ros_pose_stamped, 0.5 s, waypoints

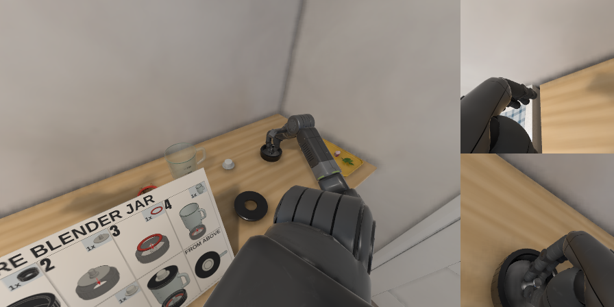R 260 -691 35, 1 0 -100, 87 -50 1, 4, tips 16 35 124, 24 53 125, 7 56 125, -10 43 56, -22 42 51. L 563 97 250, 0 0 -100, -100 -1 0, 96, tips 15 12 123, 21 -106 124, 4 -106 125, -13 -107 122, -28 -104 102. Base. Head -54 41. Camera 45 -71 555, 45 -61 -66, -80 -59 1
right_pose: {position: {x: 0.2597, y: -0.6915, z: 0.0351}, orientation: {x: 0.866, y: 0.499, z: 0.001, w: 0.003}}
right_gripper: {position: 0.0042}
right_thumb: {thumb_x: 0.0157, thumb_y: 0.0354, thumb_z: 0.1235}
right_index: {index_x: 0.0236, index_y: 0.0529, index_z: 0.1253}
right_middle: {middle_x: 0.0068, middle_y: 0.0563, middle_z: 0.1249}
right_ring: {ring_x: -0.0100, ring_y: 0.0429, ring_z: 0.0559}
right_little: {little_x: -0.0218, little_y: 0.0417, little_z: 0.0510}
left_pose: {position: {x: 0.5631, y: 0.0971, z: 0.2503}, orientation: {x: 0.710, y: -0.704, z: -0.001, w: 0.000}}
left_gripper: {position: 0.0960}
left_thumb: {thumb_x: 0.0150, thumb_y: 0.0120, thumb_z: 0.1231}
left_index: {index_x: 0.0211, index_y: -0.1056, index_z: 0.1242}
left_middle: {middle_x: 0.0040, middle_y: -0.1062, middle_z: 0.1253}
left_ring: {ring_x: -0.0126, ring_y: -0.1069, ring_z: 0.1215}
left_little: {little_x: -0.0282, little_y: -0.1044, little_z: 0.1022}
base: {forward: 0.0000, left: 0.0000, turn_left: 0.000}
head: {pan: -0.934, tilt: 0.709}

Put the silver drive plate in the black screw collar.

right_pose: {position: {x: 0.2600, y: -0.6910, z: 0.0347}, orientation: {x: 0.867, y: 0.499, z: 0.001, w: 0.003}}
right_gripper: {position: 0.0076}
right_thumb: {thumb_x: 0.0156, thumb_y: 0.0332, thumb_z: 0.1238}
right_index: {index_x: 0.0237, index_y: 0.0540, index_z: 0.1253}
right_middle: {middle_x: 0.0065, middle_y: 0.0585, middle_z: 0.1251}
right_ring: {ring_x: -0.0101, ring_y: 0.0431, ring_z: 0.0557}
right_little: {little_x: -0.0215, little_y: 0.0417, little_z: 0.0510}
left_pose: {position: {x: 0.5631, y: 0.0970, z: 0.2503}, orientation: {x: 0.710, y: -0.704, z: -0.001, w: 0.000}}
base: {forward: -0.0001, left: -0.0002, turn_left: 0.000}
